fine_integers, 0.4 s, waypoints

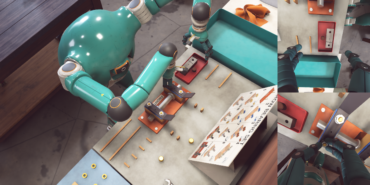R 396 54 101, -1 1 -100, 50 -87 -1, 7, tips 0 -13 145, 12 11 146, -12 11 146. L 421 237 175, -1 0 -100, -100 4 1, 115, tips 0 66 145, 12 -65 146, -12 -65 147. Base. Camera 816 -483 1209, -39 32 -86, 76 64 -11
39642,5434,10149,-30285,-8062,89,690,0,-1269,14518,1151,1116,14573,-1151,1146,14649,42080,23668,17492,21745,-22639,-87,11477,0,6642,14515,1152,-6545,14650,-1152,-6544,14680,0,0,0

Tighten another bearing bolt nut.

39774,5353,10245,-30865,5719,131,0,0,-342,14119,1151,641,14376,-1152,511,14425,42070,23645,17511,21748,-22639,-87,11510,0,6676,14521,1152,-6581,14641,-1152,-6581,14671,-8,-2,0
